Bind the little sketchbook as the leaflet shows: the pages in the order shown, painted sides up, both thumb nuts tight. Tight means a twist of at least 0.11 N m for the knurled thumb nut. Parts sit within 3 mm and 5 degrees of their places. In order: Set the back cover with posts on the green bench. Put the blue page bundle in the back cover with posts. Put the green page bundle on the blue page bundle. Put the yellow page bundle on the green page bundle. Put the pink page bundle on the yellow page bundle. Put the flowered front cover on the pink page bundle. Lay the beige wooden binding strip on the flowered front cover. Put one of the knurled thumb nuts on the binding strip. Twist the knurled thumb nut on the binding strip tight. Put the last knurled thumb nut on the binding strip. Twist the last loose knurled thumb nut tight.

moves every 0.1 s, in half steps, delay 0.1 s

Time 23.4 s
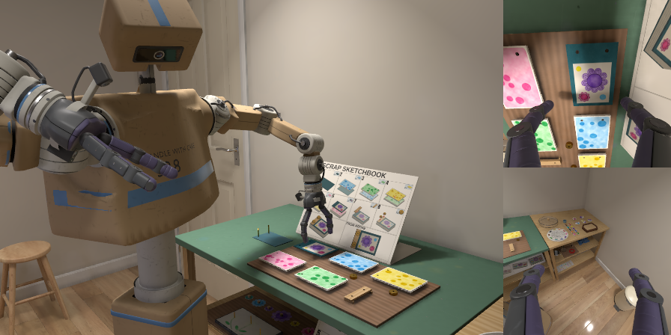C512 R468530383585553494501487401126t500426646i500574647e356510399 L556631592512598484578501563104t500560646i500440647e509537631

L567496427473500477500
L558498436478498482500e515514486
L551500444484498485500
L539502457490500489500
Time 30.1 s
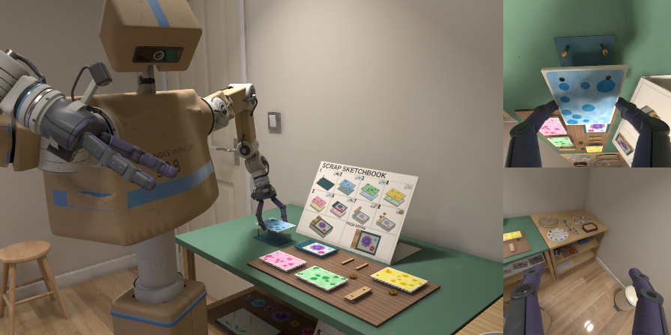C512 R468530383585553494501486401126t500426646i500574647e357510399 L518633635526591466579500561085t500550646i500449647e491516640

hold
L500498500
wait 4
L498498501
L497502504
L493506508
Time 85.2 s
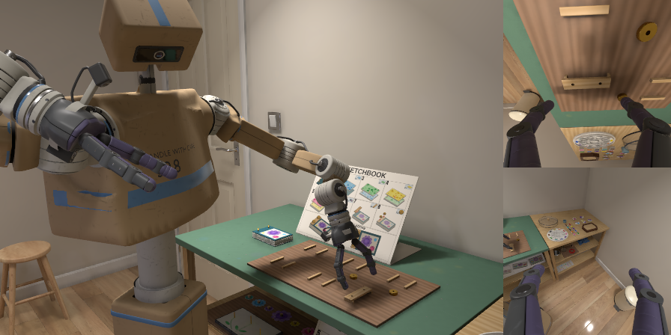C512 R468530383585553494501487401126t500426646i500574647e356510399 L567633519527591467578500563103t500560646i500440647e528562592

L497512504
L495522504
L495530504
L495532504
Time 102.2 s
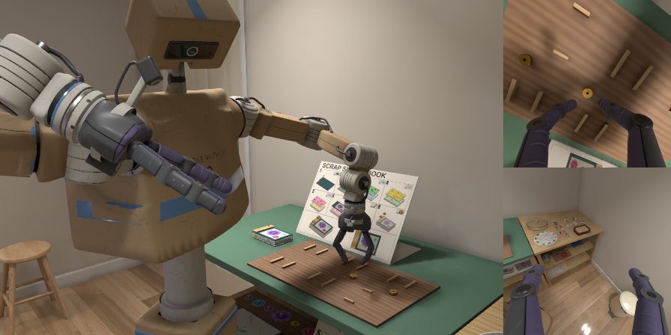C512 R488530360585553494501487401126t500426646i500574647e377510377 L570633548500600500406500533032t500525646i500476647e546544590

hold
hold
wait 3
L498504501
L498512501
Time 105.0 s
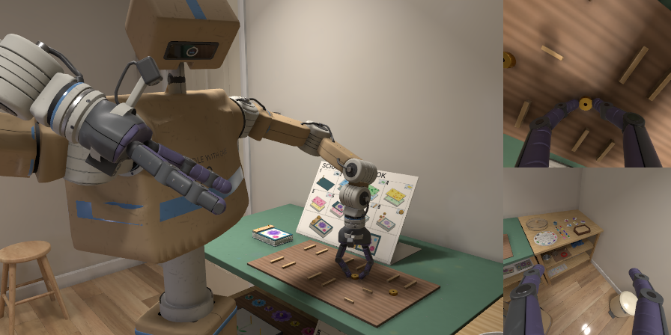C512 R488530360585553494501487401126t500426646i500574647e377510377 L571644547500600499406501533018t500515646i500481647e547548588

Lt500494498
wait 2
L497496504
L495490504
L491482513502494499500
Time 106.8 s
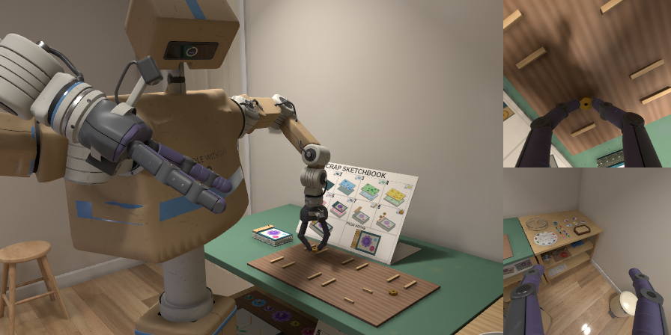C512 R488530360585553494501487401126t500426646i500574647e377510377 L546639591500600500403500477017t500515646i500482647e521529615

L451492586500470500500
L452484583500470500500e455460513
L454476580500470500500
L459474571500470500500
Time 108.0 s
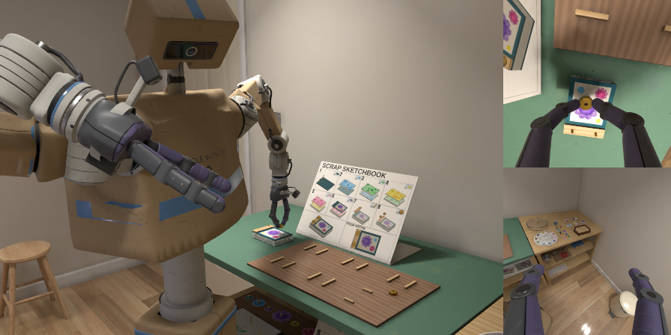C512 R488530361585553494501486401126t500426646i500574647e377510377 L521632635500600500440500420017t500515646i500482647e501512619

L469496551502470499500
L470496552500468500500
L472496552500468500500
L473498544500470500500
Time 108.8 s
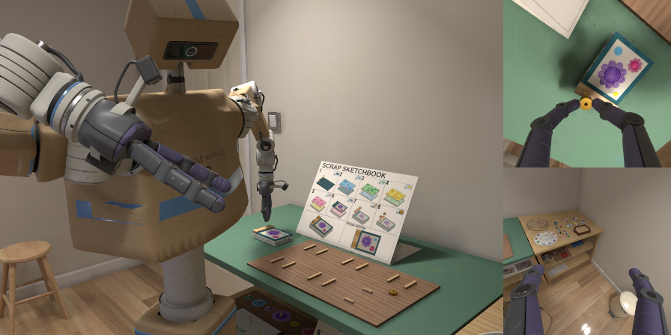C512 R488530361585553493501486401126t500426646i500574647e377510376 L511632652500600500474500403017t500515646i500482646e496516621

hold
hold
hold
Lt500498500i500506499
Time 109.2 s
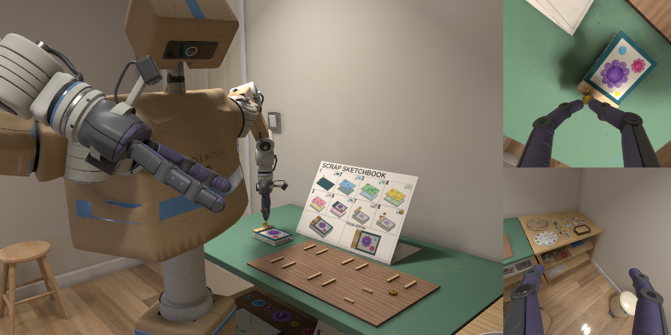C512 R488530361585553493501486401126t500426646i500574647e377510377 L511632653500600500477500403004t500509643i500489644e495516621

Lt500506503i500496503
L501496497t500507503i500495503
hold
hold
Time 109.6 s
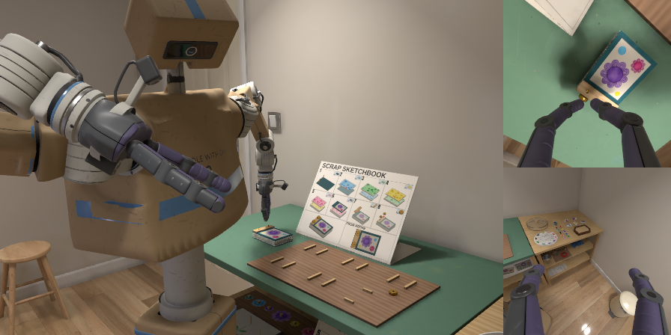C512 R488530361585553493501486401126t500426646i500574647e377510377 L511632653500600500477500403012t500515646i500486647e495516621

hold
B495502500
B500500500
hold
hold
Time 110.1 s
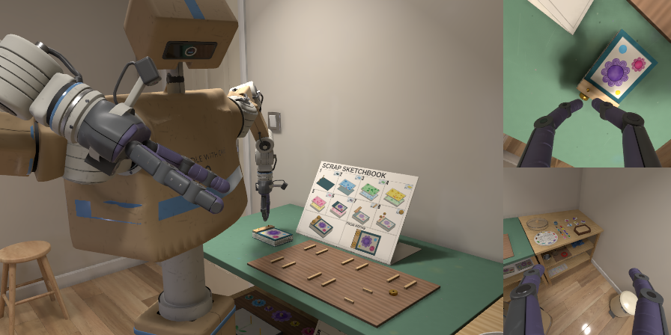C512 R487529362585553493501486401126t500426646i500574647e376510377 L510632653500600500477500403013t500515646i500486647e495516621

hold
hold
hold
hold
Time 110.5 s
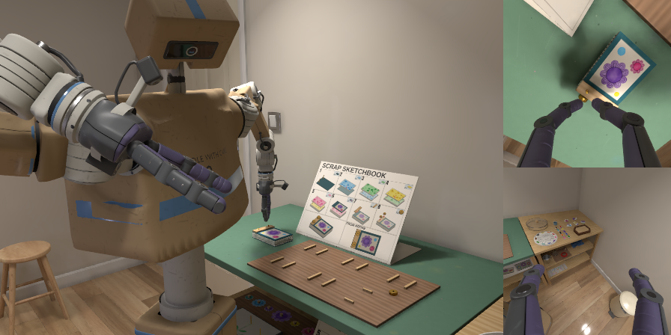C512 R488530361585553493501486401126t500426646i500574647e377510377 L511632653500600500477500403013t500515646i500486647e495516621

hold
hold
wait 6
L502498495500504500500i500499500
L506498490499508498500t500502500i500498500
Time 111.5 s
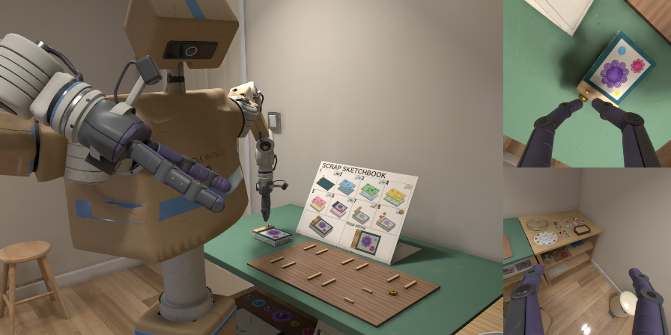C512 R488530361585553493501486401126t500426646i500574647e377510377 L511632653500600500477500403013t500515646i500486647e495516621

L514498482498516496500i500498500
L520496477497524495500t500504500i500496500
L525498470495530494500
L530498465495532494500t500504500i500496500
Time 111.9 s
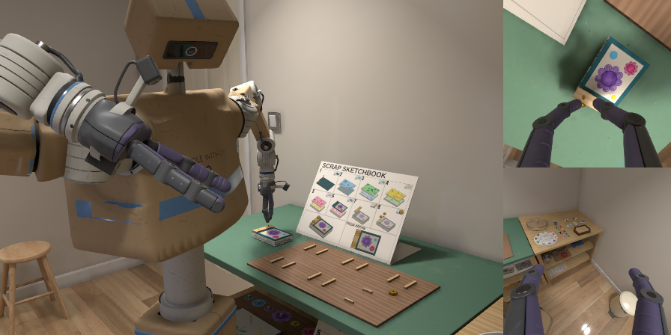C512 R488530361585553493501486401126t500426646i500574647e377510377 L514632649503600498464499407019t500518646i500483647e496515621

L531498463495534494500
L530498465497536493500t500503500i500496500
L530500465496536491500
L530498465494534492500t500503500i500496500
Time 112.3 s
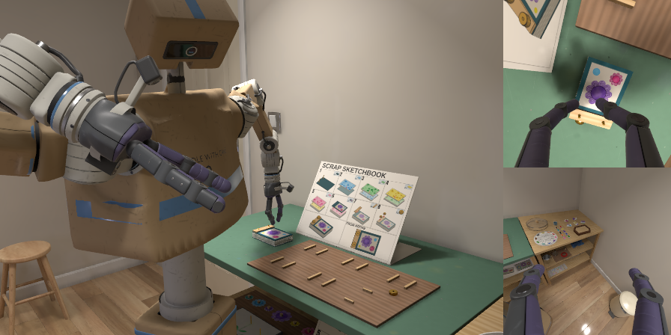C512 R488530361585553493501486401126t500426646i500574647e377510377 L520632642506600495444499417025t500522646i500480647e497514620

L526498467495530494500
L524498473496526495500t500502500
L517498481497520495500
L510498488498514496500
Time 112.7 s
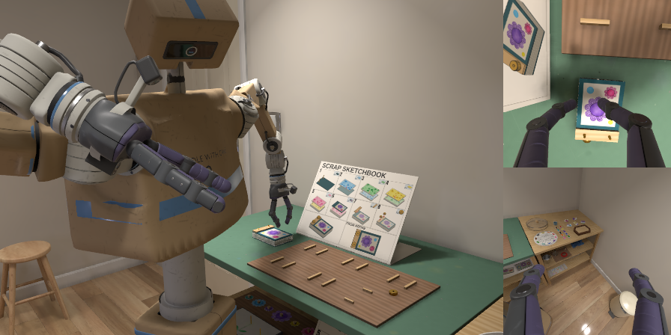C512 R488530361585553493501486401126t500426646i500574647e377510377 L526632636509599489427499432032t500524646i500476647e499514620

L504498494
hold
hold
hold
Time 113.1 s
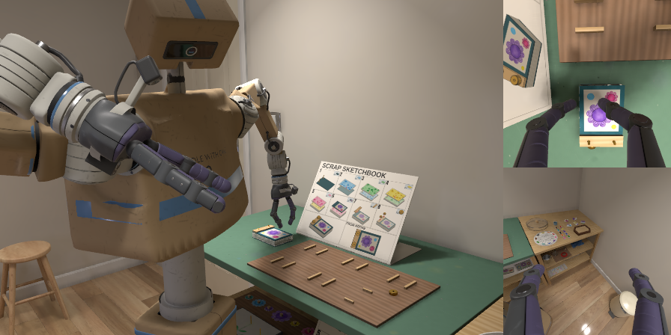C512 R488530361585553493501486401126t500426646i500574647e377510377 L527633634510599488423500436033t500525646i500476647e500514620

B497502500
B487506500
B474512501
B462518502
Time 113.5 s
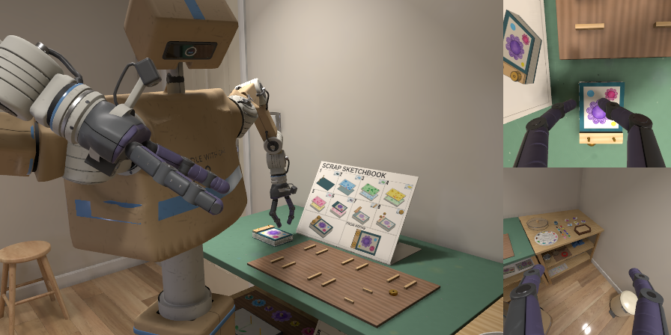C512 R485530364584553494501487401126t500426646i500574647e373510381 L524632638509599488423500436033t500525646i500476647e496514625

B456521502
B457521501
B463518501
B472514501
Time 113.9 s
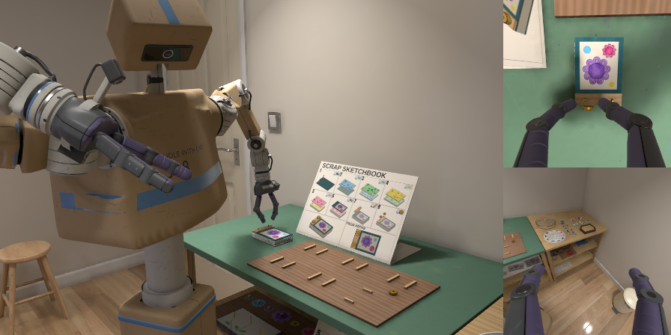C512 R473529379585553494501486401126t500426646i500574647e363510392 L511633653510599488423500436033t500525646i500476647e485514636

B486507500
hold
hold
hold
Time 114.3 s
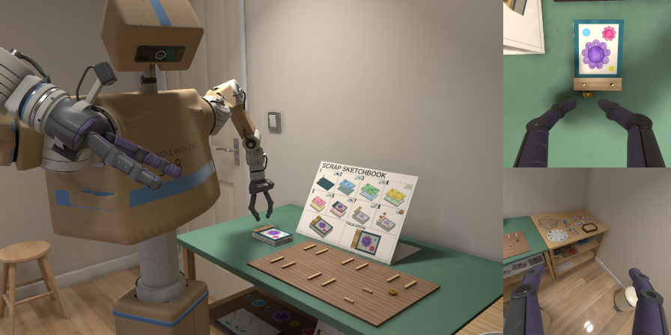C512 R470530382585553494501487401126t500426646i500574647e359510397 L508633656510599488423500436033t500525646i500476647e480514642

hold
hold
hold
hold
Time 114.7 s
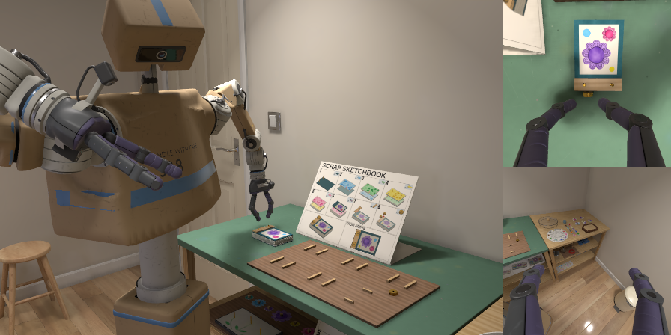C512 R470530383585553494501486401126t500426646i500574647e358510398 L508633657510599488423500436033t500525646i500476647e480514642

hold
hold
hold
hold
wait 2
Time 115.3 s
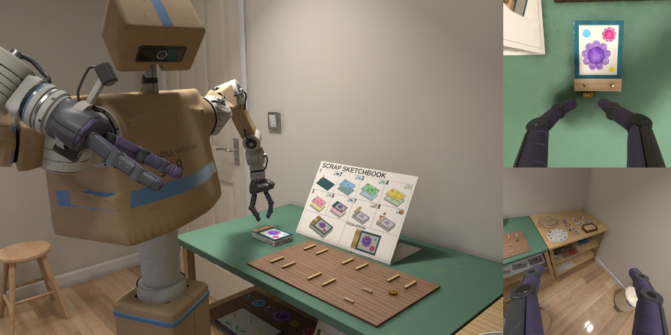C512 R470530383585553494501486401126t500426646i500574647e359510398 L508633656510599488423500436033t500525646i500476647e480514642

L500502500
L500510500
L497520499500502500500
L497528499500504500500
L499530498
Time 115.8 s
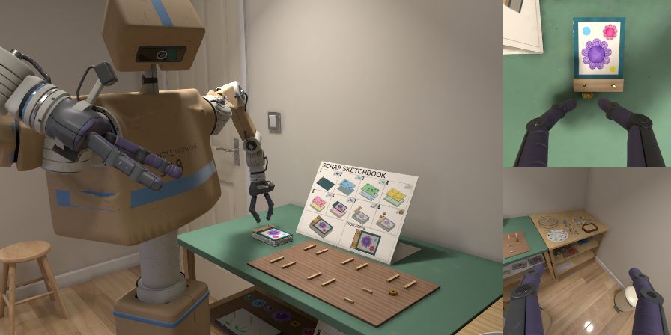C512 R470530383585553494501486401126t500426646i500574647e359510398 L508635657510599488423500436033t500525646i500476647e482516642

L501530497
L503526496
L503522496
L501516497
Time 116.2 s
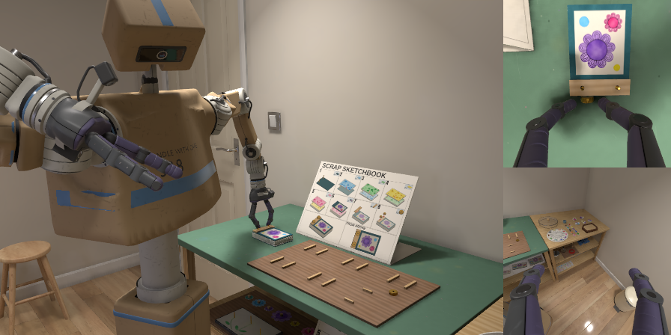C512 R470530383585553494501486401126t500426646i500574647e359510398 L508642656509599488422499437033t500525646i500476647e486523642

L501512497
L501508497
L499504498
L499500498
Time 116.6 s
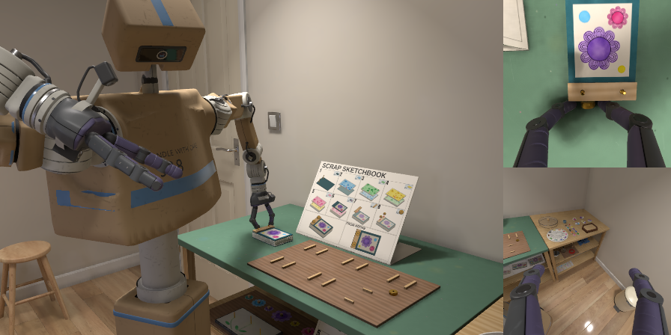C512 R470530383585553494501486401126t500426646i500574647e359510398 L508645656509599488422500437033t500525646i500476647e488525642

hold
L499498498
Lt500494500i500505500
hold
Lt500494500i500505500
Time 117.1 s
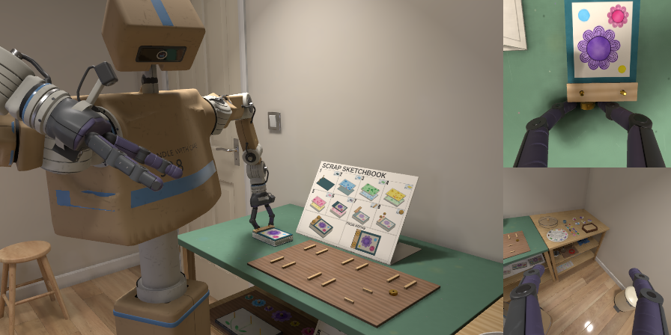C512 R470530383585553494501486401126t500426646i500574647e359510398 L508646656509599488422500437031t500524646i500477647e488525641

Lt500494500i500505500
Lt500498500i500503500
Lt500496498i500506498
hold
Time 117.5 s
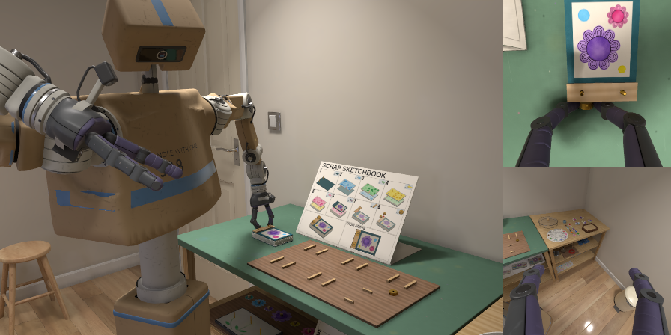C512 R470530383585553494501486401126t500426646i500574647e359510398 L508646656509599488422500437019t500517647i500482647e488525641

Lt500495499i500507498
hold
Lt500496499i500505499
hold
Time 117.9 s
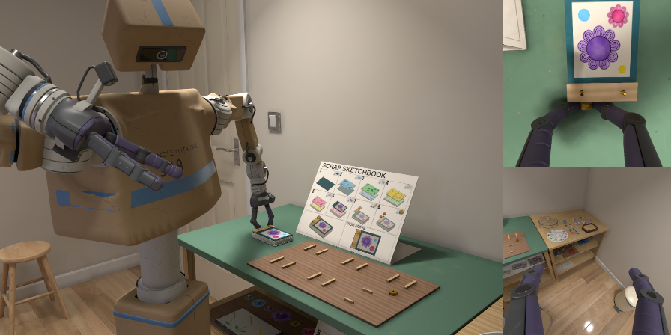C512 R470530383585553494501486401126t500426646i500574647e359510398 L508646656509599488422500437018t500517646i500483647e488525641

hold
L496496502
L495496504
L491494509
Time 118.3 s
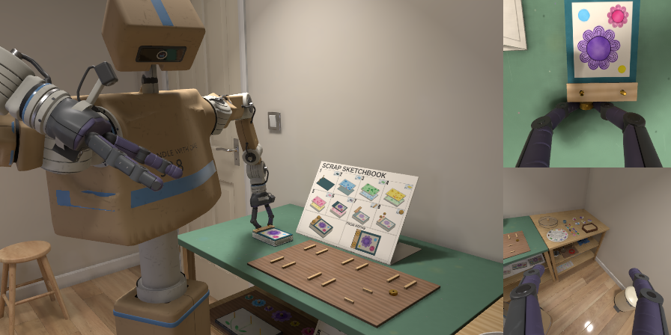C512 R470530383585553494501486401126t500426646i500574647e359510398 L508646656509599488422500437018t500516646i500482647e488525642

L488492512503502501500
L489492514507502505500
L491494513513500509500
L491496509518500514500
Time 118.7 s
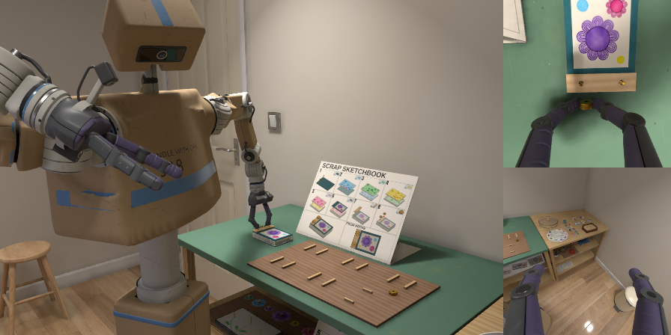C512 R470530383585553494501486401126t500426646i500574647e359510398 L506645658508599490422500438018t500516646i500482647e488524642

L492496506522500518500
L495496504526500521500
L497498504529500524500
L495498504529500524500i500507498
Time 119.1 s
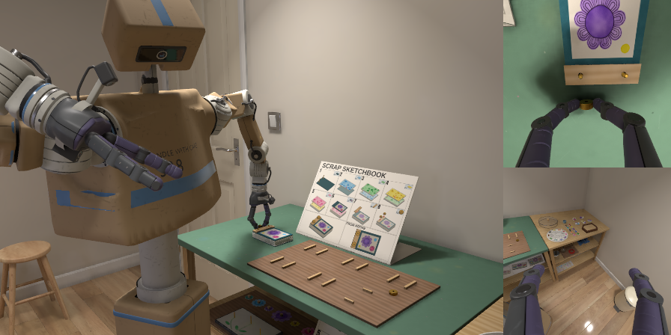C512 R470530383585553494501486401126t500426646i500574647e359510398 L504644661494600507422500438018t500516646i500482647e491523641

L495498504529500524500t500496498i500508497
L495498504529500524500t500495498i500509497
L497500504528500522500t500494498i500510496
L497500504527500520500t500493498i500510496
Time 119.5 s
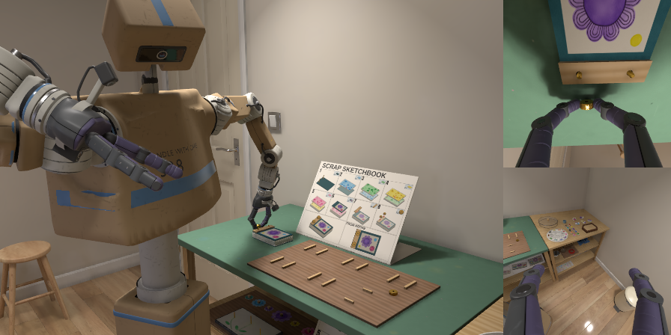C512 R470530383585553494501486401126t500426646i500574647e359510398 L503644662480595525422500438017t500517646i500483647e496527639

L496502502525500519500
L498502501518500514500
L498502501513500509500t500494498i500508498
L496502502507500505500t500495498i500507498
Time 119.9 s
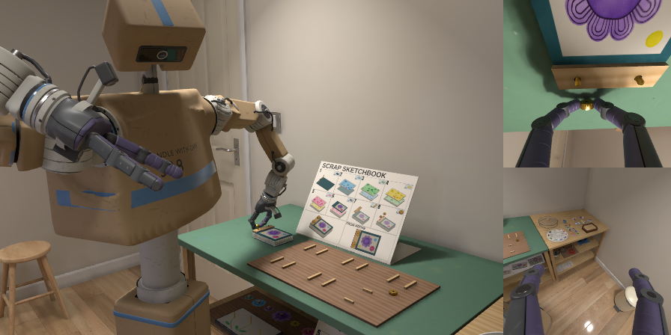C512 R470530383585553494501486401126t500426646i500574647e359510398 L502645664468586540422500438017t500516646i500483646e503534635

Lt500496499i500505499
L498500501t500497499
hold
hold
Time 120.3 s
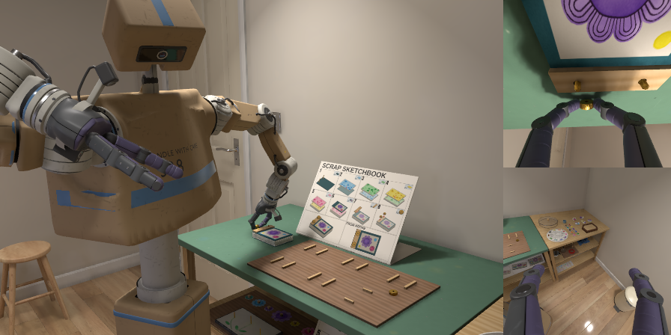C512 R470530383585553494501486401126t500426646i500574647e359510398 L502645664466584542422500438018t500517646i500482647e505536634

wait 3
L497498499
hold
hold
L498496501
hold
Lt500497499i500504498
Lt500499500i500501500
Lt500501500i500499500
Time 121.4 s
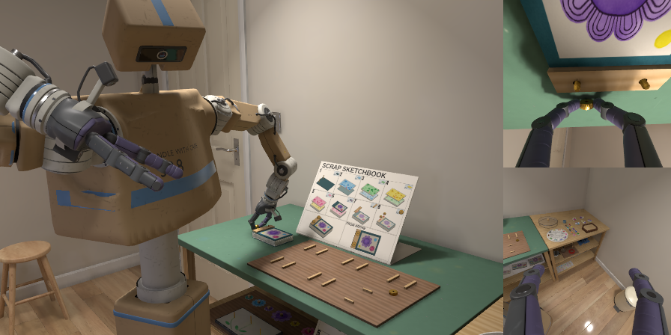C512 R470530383585553494501486401126t500426646i500574647e359510398 L501646664466584542422500438018t500517646i500482647e505536634

Lt500503500i500497500
Lt500505500i500495500
Lt500507500i500494500
Li500496500
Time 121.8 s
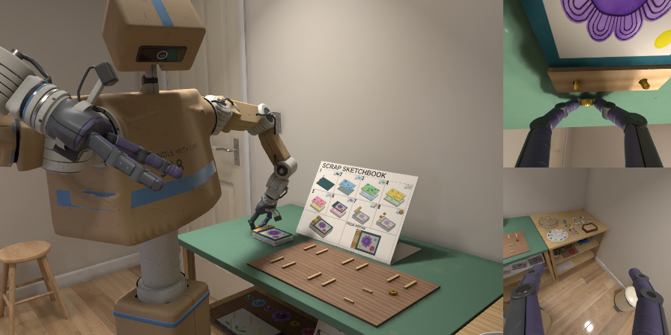C512 R470530383585553494501486401126t500426646i500574647e359510398 L501646664466584542422500438024t500520646i500480647e505536634

Lt500502500
hold
L497496499
L497492499
L498488501496500497500
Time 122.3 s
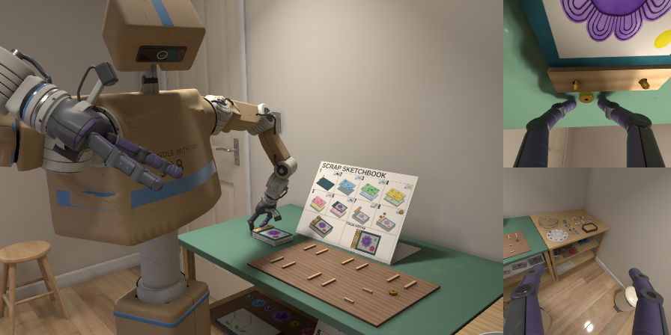C512 R470530383585553494501486401126t500426646i500574647e359510398 L501645664466584542422500438032t500524647i500476647e505536634

L498484501492500493500
L497484499485500487500
L498484501478500482500
L498486501472500478500
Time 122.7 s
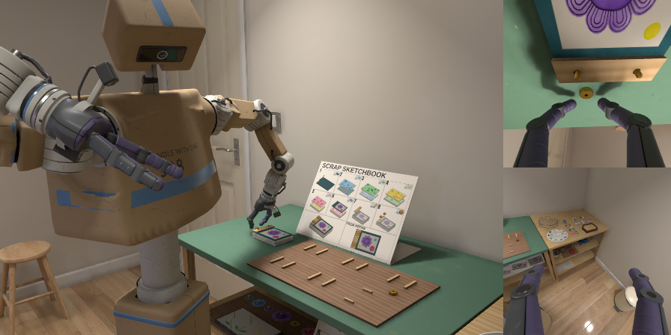C512 R470530383585553494501486401126t500426646i500574647e359510398 L501643664470588538422500438032t500524647i500476647e501531637

L498486501471500476500
L497486499471500476500
L498486501469500477500
L498486501472500478500e456480510
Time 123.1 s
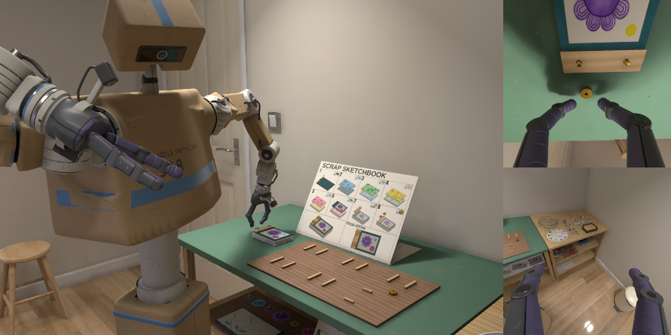C512 R470530383585553494501486401126t500426646i500574647e359510398 L502641663487598517422500438032t500524647i500476647e489521641

L498488501477500480500e461484508
L498492501481500485500
L498494501488500490500
hold
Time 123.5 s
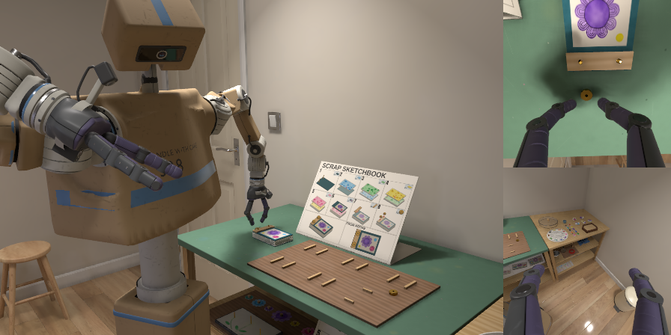C512 R470530383585553494501487401126t500426646i500574647e359510398 L502639664499600501422500438032t500524647i500476647e484519642

hold
hold
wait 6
L499504498
L500510500
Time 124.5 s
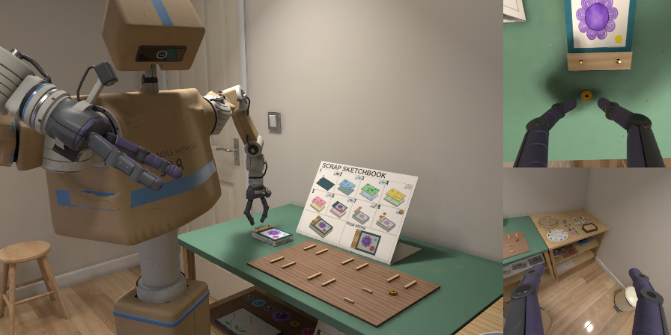C512 R470530383585553494501486401126t500426646i500574647e359510398 L502639663500600501422501438032t500524647i500476647e483519642

L502518499498500501500
L502522499
L502522499
L500516500
